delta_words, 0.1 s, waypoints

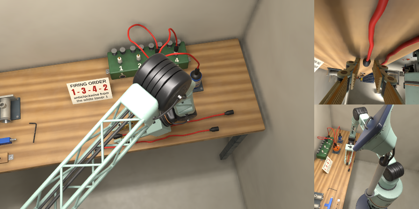R -175 1411 421, -83 53 -17, 20 0 -98, 38. Base. Camera 1438, 0 93 37, 100 0 0

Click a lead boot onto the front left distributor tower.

R right 0 tipaway 0 close 38 B500500500
